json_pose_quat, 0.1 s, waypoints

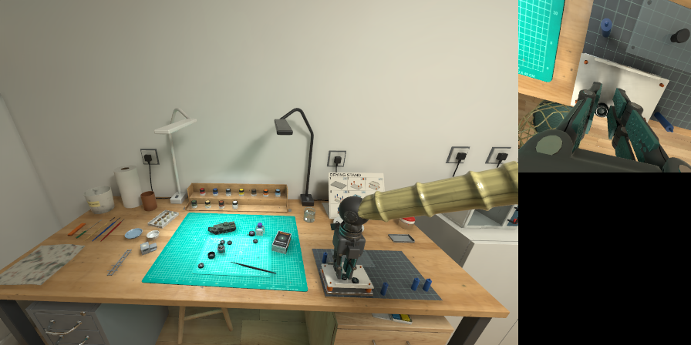R 597 -377 84, -1 -1 -100, -20 -98 1, 21. Base. Camera 142 -16 647, 91 -15 -38, -16 -99 0
{"arm": {"position": [0.597, -0.377, 0.084], "rotation": [0.003, 0.995, -0.101, -0.007], "gripper": 0.021}, "base": [0.000, 0.000, 0.000]}

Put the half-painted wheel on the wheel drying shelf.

{"arm": {"position": [0.596, -0.377, 0.072], "rotation": [0.001, 0.995, -0.100, -0.006], "gripper": 0.000}}
